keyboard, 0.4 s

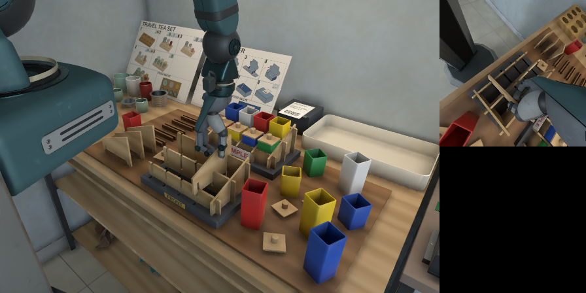R 15 372 593, 47 80 -37, -68 59 43, 0, tips 19 57 116, 23 70 101, 3 72 107. Base. Camera 498, 0 51 86, 100 0 0

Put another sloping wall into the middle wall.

> f13
